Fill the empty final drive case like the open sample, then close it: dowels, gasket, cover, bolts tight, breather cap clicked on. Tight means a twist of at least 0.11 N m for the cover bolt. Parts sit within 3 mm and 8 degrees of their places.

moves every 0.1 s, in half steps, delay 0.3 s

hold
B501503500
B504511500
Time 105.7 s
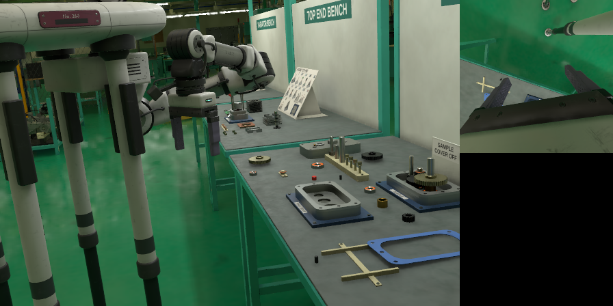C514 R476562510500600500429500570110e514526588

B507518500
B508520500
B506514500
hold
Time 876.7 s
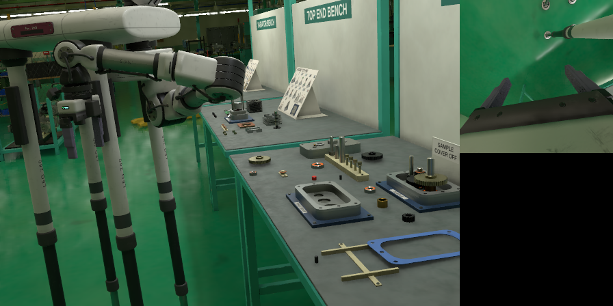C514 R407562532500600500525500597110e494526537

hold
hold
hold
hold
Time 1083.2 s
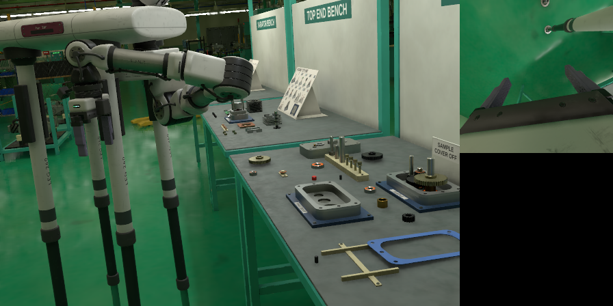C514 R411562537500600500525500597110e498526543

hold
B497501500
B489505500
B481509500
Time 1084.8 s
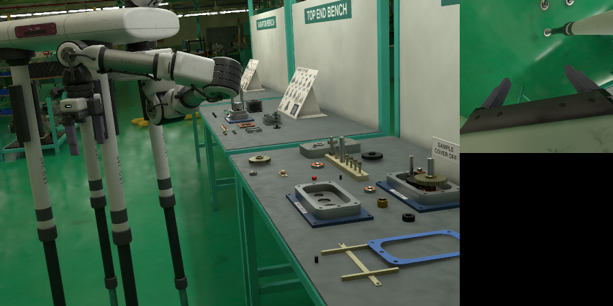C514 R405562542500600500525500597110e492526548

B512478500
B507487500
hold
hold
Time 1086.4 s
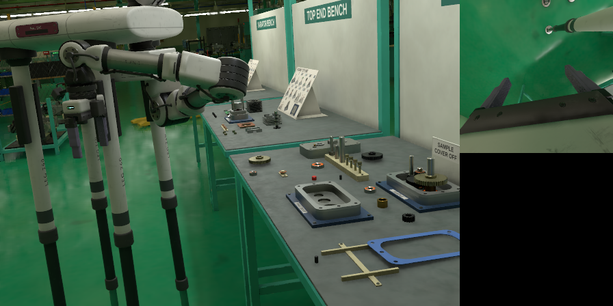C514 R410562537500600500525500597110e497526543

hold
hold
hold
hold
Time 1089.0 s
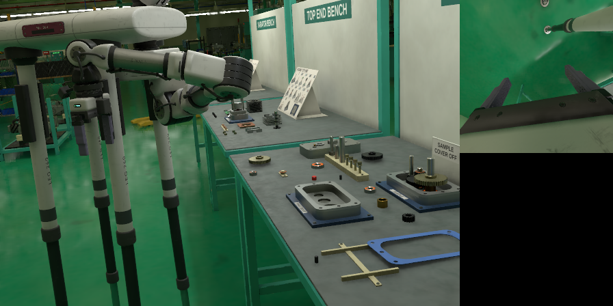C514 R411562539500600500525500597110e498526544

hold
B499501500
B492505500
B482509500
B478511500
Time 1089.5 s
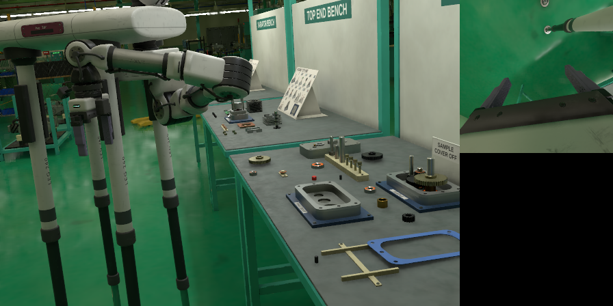C514 R411562538500600500525500597110e498526544

B485508500
hold
hold
hold
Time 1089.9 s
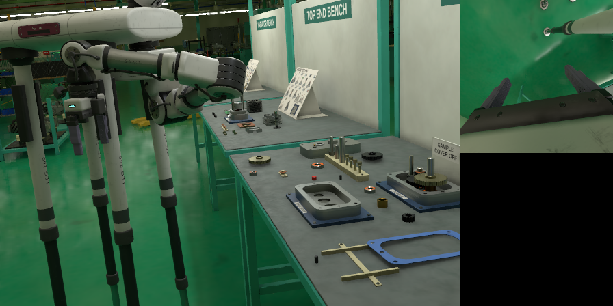C514 R405562543500600500525500597110e493526548

hold
hold
hold
hold
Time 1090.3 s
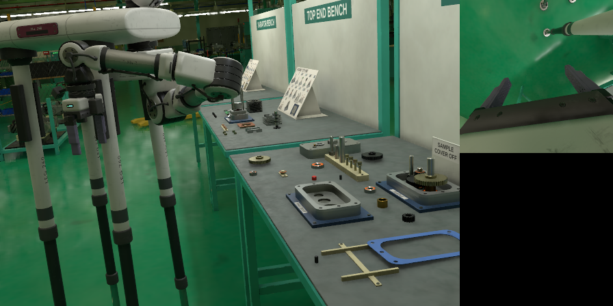C514 R405562544500600500525500597110e492526549

hold
B502499500
B510495500
B519490500
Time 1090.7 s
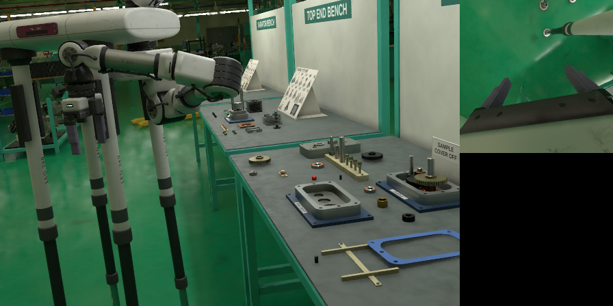C514 R405562544500600500525500597110e492526549

B523488500
B516492500
hold
hold
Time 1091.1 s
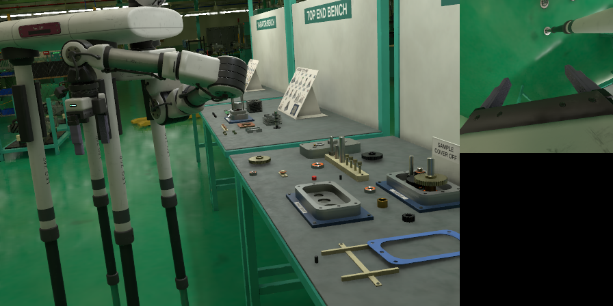C514 R409562540500600500525500597110e495526546

hold
hold
hold
hold
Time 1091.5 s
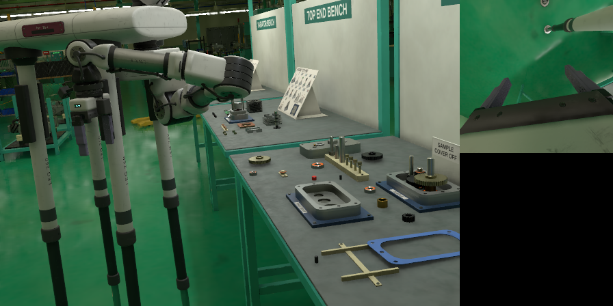C514 R411562538500600500525500597110e499526543

hold
hold
B499500500
B491503500
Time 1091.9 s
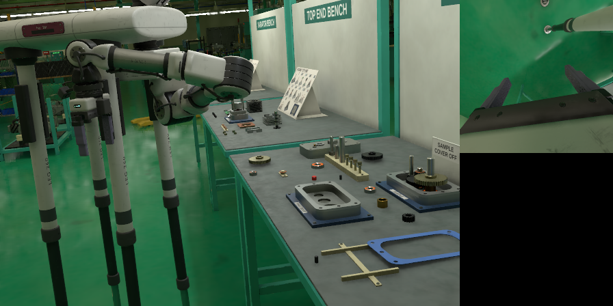C514 R411562538500600500525500597110e499526544

B480506500
B475507500
B482505500
hold
hold
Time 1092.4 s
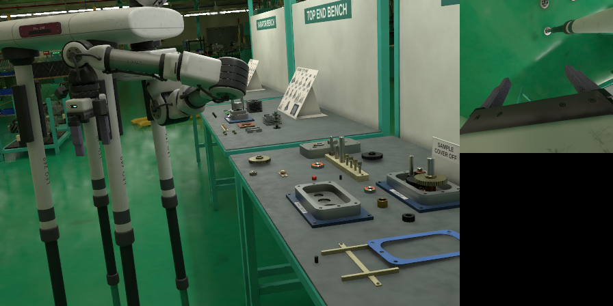C514 R407562541500600500525500597110e495526546

hold
hold
hold
hold
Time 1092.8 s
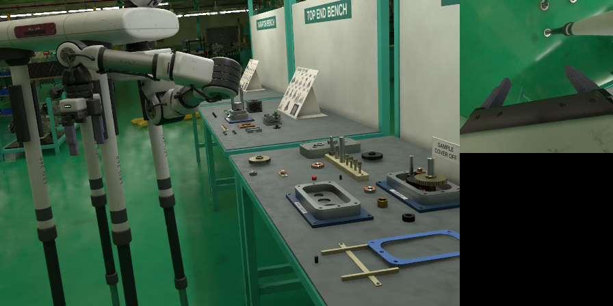C514 R404562543500600500525500597110e491526548

hold
hold
B501499500
B509497500
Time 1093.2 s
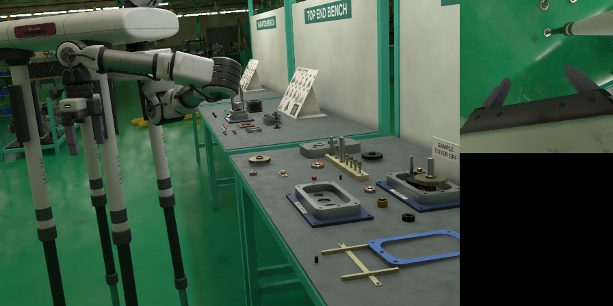C514 R404562543500600500525500597110e491526548

B519493500
B524491500
B517493500
hold
hold
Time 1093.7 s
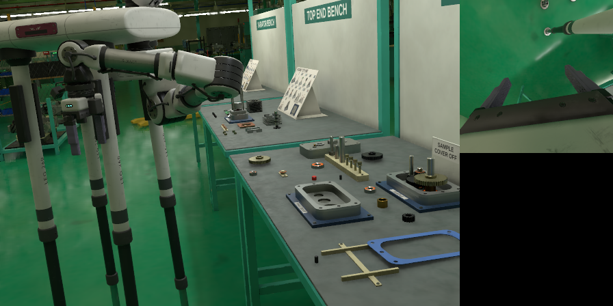C514 R407562541501600500525500597110e494526546

hold
hold
hold
hold
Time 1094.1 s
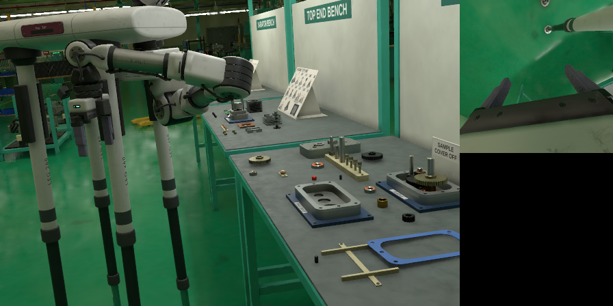C514 R411562538500600500525500597110e498526543

hold
hold
B499501500
B492504500
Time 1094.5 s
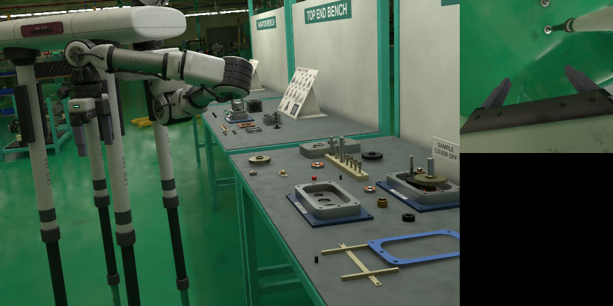C514 R411562538500600500525500597110e498526543

B482509500
B477512500
B483509500
hold
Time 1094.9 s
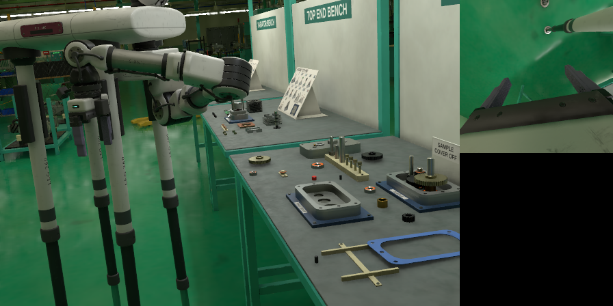C514 R408562540500600500525500597110e495526546

hold
hold
hold
hold
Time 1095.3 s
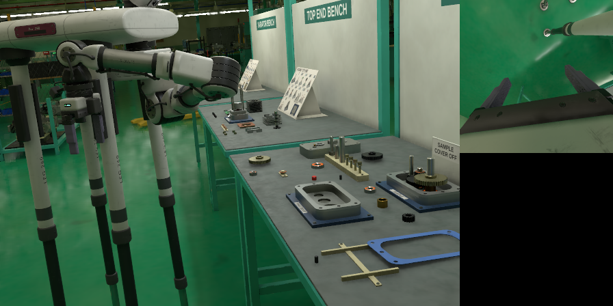C514 R404562543500600500525500597110e491526549

hold
hold
hold
B500499500
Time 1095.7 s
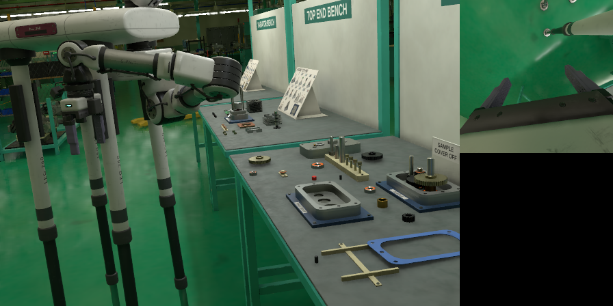C514 R405562543500600500525500597110e492526549

B499494500
B497486500
B496480500
B496481500
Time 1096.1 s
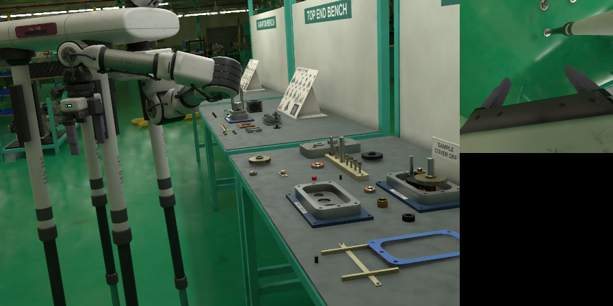C514 R404562543500600500525500597110e491526548

B498488500
hold
hold
hold
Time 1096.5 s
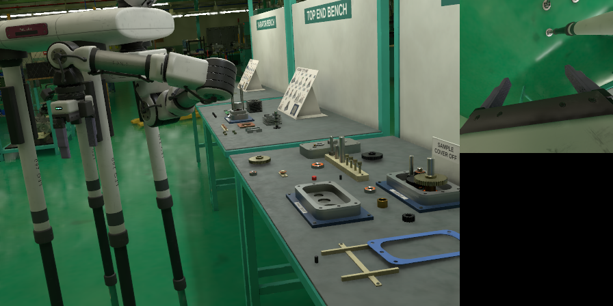C514 R401562536500600500525500597110e488526542

hold
hold
hold
B502501500
B509506500
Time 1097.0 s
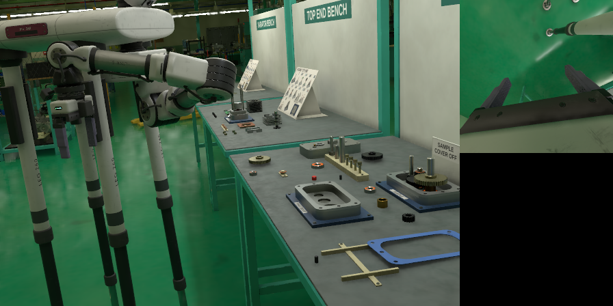C514 R401562536500600500525500597110e488526541

B518513500
B522515500
B517511500
hold
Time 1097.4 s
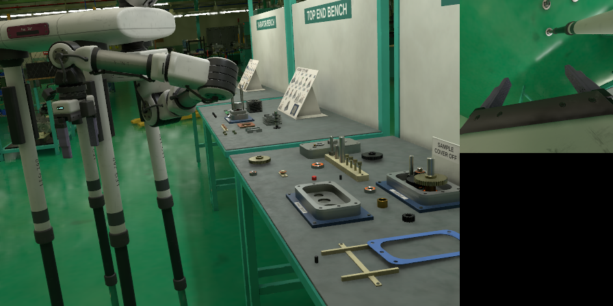C514 R405562537501600500525500597110e492526543

hold
hold
hold
hold
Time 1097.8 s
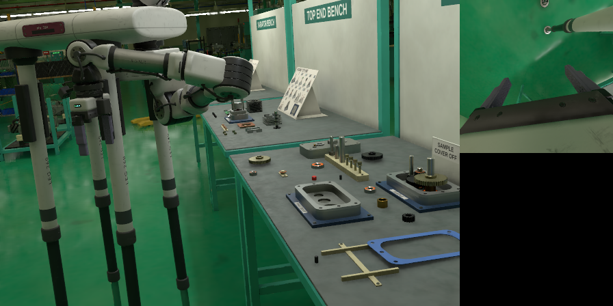C514 R411562539500600500525500597110e498526545

hold
hold
B501497500
B505490500
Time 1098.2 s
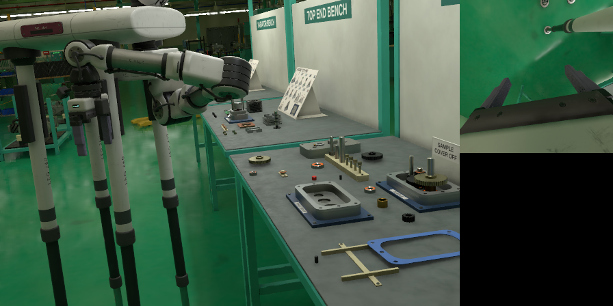C514 R410562539500600500525500597110e497526544

B510483500
B511481500
B508486500
hold
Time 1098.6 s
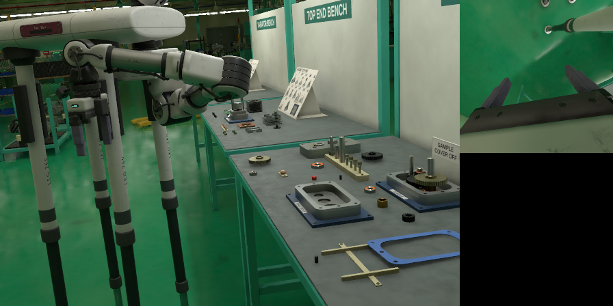C514 R411562535500600500525500597110e498526540

hold
hold
hold
hold
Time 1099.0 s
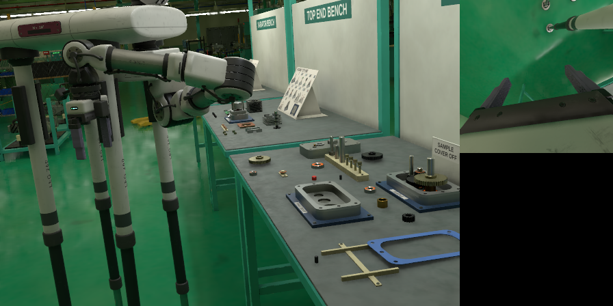C514 R412562531500600500525500597110e499526536

hold
hold
B494504500
B484510500
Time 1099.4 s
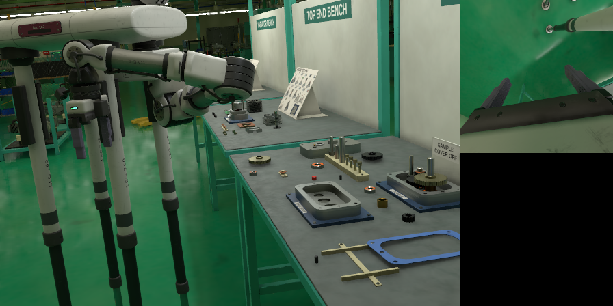C514 R412562531500600500525500597110e499526536

B479513500
B483510500
hold
hold
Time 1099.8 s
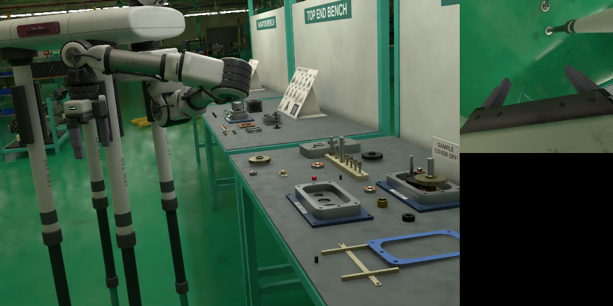C514 R408562536500600500525500597110e495526541

hold
hold
hold
hold
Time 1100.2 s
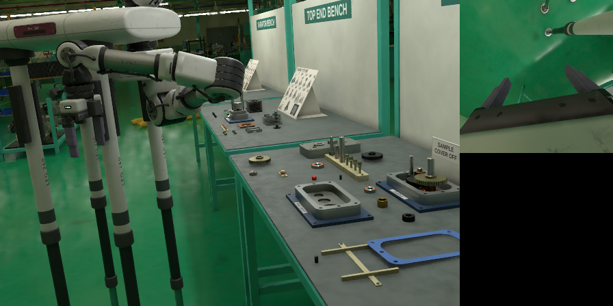C514 R406562537500600500525500597110e493526543

hold
B493502500
B482505500
B475507500
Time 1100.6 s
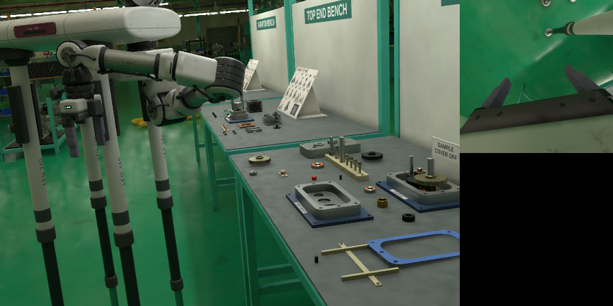C514 R406562537500600500525500597110e493526542

B480506500
hold
hold
hold
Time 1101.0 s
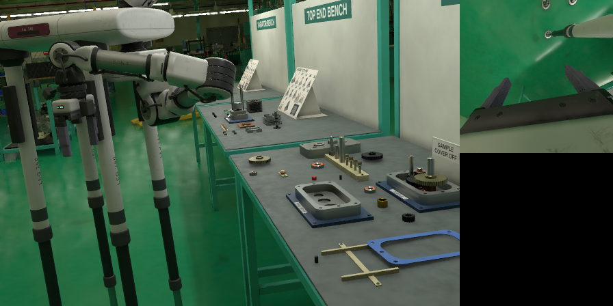C514 R398562542501600500525500597110e486526547

hold
hold
hold
hold
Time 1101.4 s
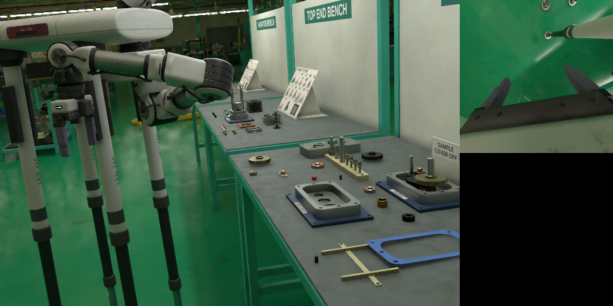C514 R399562542500600500525500597110e486526547

hold
hold
B507498500
B517495500
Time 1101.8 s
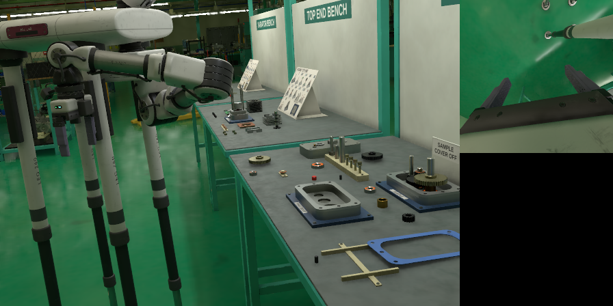C514 R399562541500600500525500597110e486526547

B523493500
B519494500
hold
hold
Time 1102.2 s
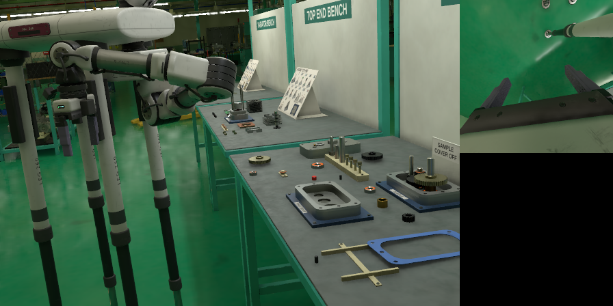C514 R404562538500600500525500597110e491526544

hold
hold
hold
hold
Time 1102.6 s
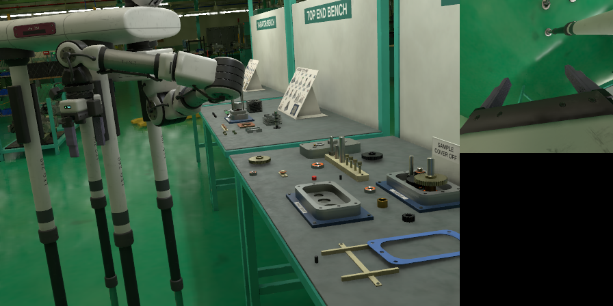C514 R406562537500600500525500597110e493526542

hold
B503499500
B512496500
B521493500
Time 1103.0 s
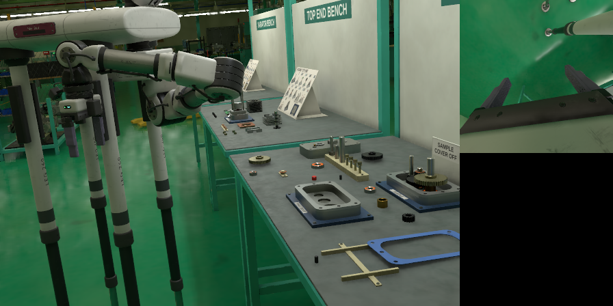C514 R406562537500600500525500597110e493526543

B521492500
B512495500
hold
hold
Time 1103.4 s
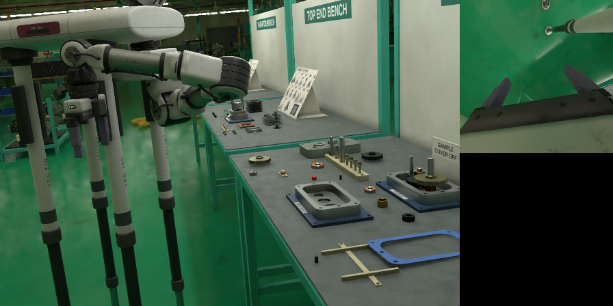C514 R411562534500600500525500597110e497526540

hold
hold
hold
hold
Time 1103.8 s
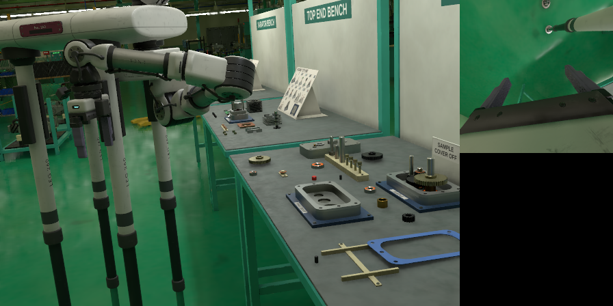C514 R412562533500600500525500597110e500526538

hold
hold
B496501500
B488505500
B480508500
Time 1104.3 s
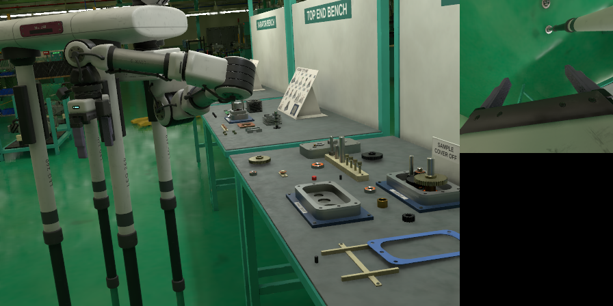C514 R412562533500600500525500597110e500526538

B480508500
hold
hold
hold
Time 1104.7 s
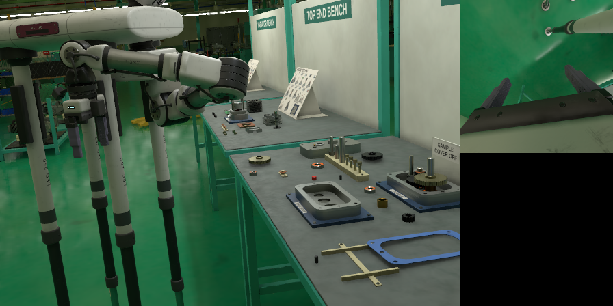C514 R407562536500600500525500597110e496526541

hold
hold
hold
hold
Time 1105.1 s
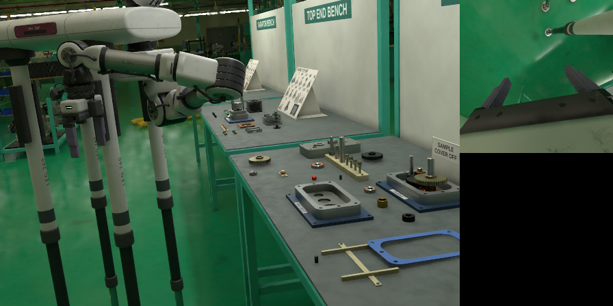C514 R407562537500600500525500597110e493526542

B501499500
B508496500
B518493500
B521491500
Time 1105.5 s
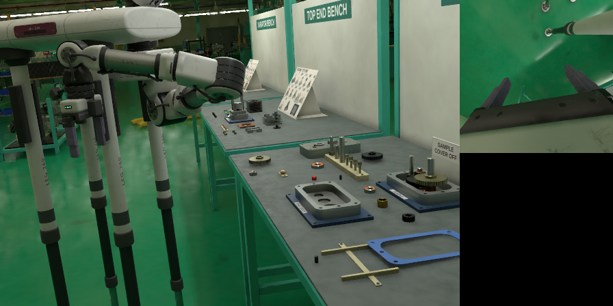C514 R406562537500600500525500597110e494526542

B514494500
hold
hold
hold
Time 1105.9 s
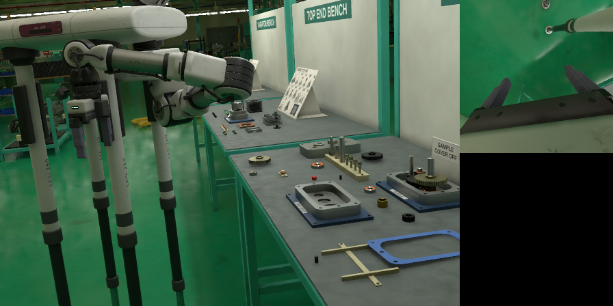C514 R413562532500600500525500597110e500526538

hold
hold
hold
hold
